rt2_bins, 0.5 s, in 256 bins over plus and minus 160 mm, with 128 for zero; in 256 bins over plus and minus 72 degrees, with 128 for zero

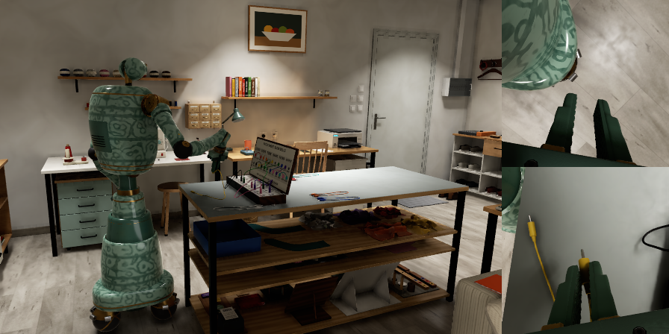R 297 -411 937, 3 33 -94, 99 -12 -1, 10. L 105 260 554, -19 0 -98, -1 100 0, 20. Base. Camera -1311 -1936 1404, 77 60 -20, 62 -79 1

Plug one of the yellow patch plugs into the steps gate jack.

0 178 131 154 93 131 175 255 128 128 128 128 128 128 209 128 128 128
